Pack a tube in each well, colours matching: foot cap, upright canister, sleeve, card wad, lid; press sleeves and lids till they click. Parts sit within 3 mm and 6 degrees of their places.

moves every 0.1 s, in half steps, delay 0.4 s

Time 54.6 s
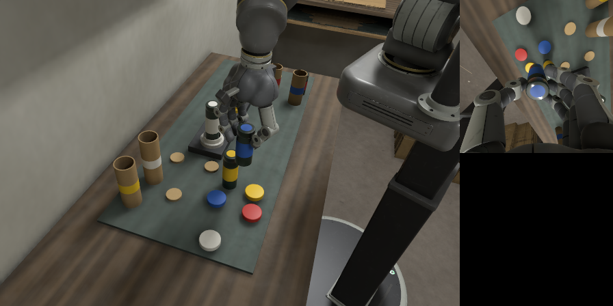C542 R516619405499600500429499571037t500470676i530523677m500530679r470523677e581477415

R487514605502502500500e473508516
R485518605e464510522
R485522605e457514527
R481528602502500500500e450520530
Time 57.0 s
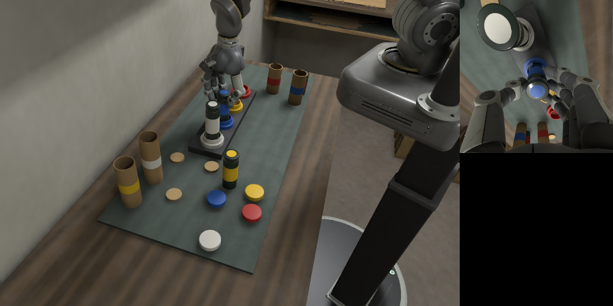C542 R503645478498600502430497572037t500470676i530523677m500530679r470523677e549493444

hold
R500502500t500503499m500495499
R500504500t500501500m500499500
Rt500498500i500502500m500501500r500502500
Rt500497500i500503500m500503500r500503500
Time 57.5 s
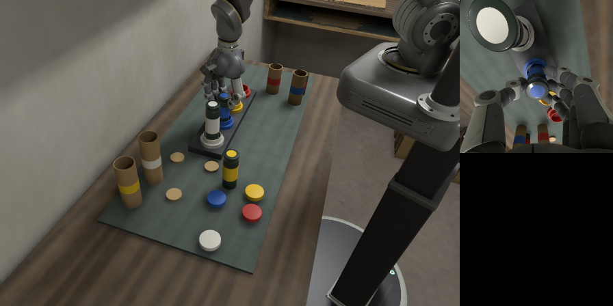C542 R503647478498600502430497572037t500470676i530523677m500530679r470523677e547494446

Rt500496500i500505500m500504500r500505500
Rt500492499i500510500m500507499r500510500
Rt500492500i500512501r500512501
Rm500503500
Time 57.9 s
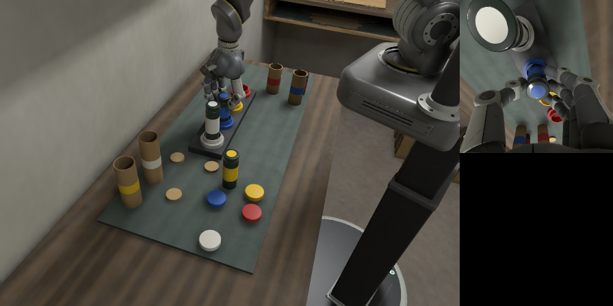C542 R503647478498600502430497572039t500469676i530524677m500532679r470524677e547495446

Rm500501500
R500496500t500497500i500504500m500501500r500504500
R500474500
R500448498500502500500
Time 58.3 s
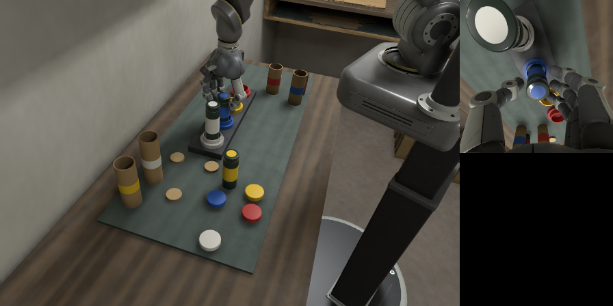C542 R503648478498600502430497572053t500462676i530534678m500538678r470534678e547495446

R499434484500504500500
R494432463500506498500
R493440444500506498500
R498448429498506498500
